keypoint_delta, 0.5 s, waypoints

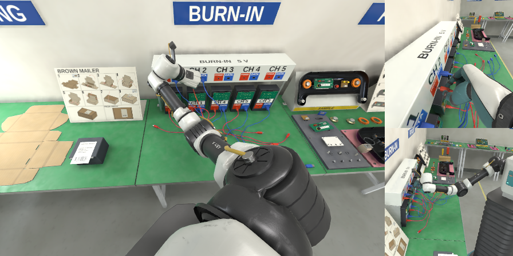R 10 446 687, 2 80 60, 100 0 -4, 2, tips 16 34 124, 17 57 125, 6 45 63, -10 43 57, -22 42 51. Base. Head -49 49. Camera 688, 1 76 65, 100 -2 0

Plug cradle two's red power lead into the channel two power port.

R495500514511500501501500499t501507498i501494498m500500500r500500500l500500500 B500499500
